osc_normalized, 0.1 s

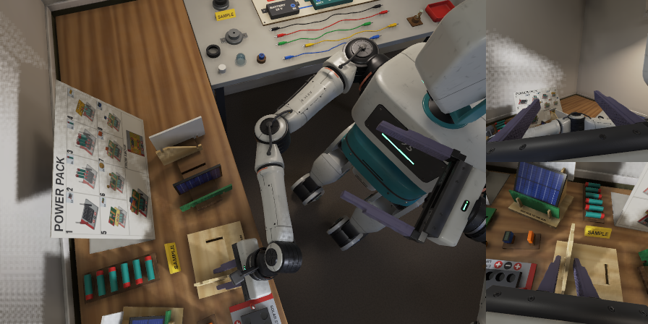R 664 -25 50, 53 -21 -82, -37 -93 0, 30. L 339 -9 437, 37 -93 -2, -90 -37 23, 128. Base. Camera 631 16 895, -24 -31 -92, -80 59 1

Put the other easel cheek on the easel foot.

[-0.026, 0.006, 0.078, 0.001, -0.002, 0.007, 0.53, 0.000, 0.000, 0.000, 0.000, 0.000, 0.000, -1.00, 0.000, 0.000, 0.000]
